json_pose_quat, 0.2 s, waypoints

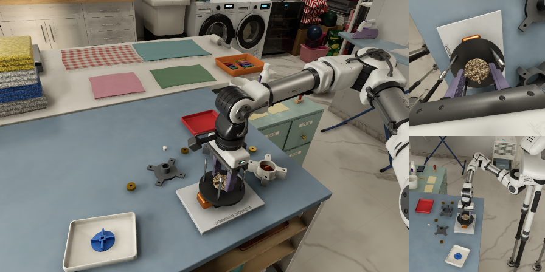R 585 183 85, 0 0 -100, 100 5 0, 51. Base. Camera 189 476 582, 70 -40 -60, -45 -89 7
{"arm": {"position": [0.585, 0.183, 0.085], "rotation": [0.001, 0.688, 0.726, -0.001], "gripper": 0.051}, "base": [0.000, 0.000, 0.000]}

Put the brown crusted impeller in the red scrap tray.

{"arm": {"position": [0.584, 0.182, 0.109], "rotation": [0.000, 0.688, 0.726, -0.001], "gripper": 0.041}}
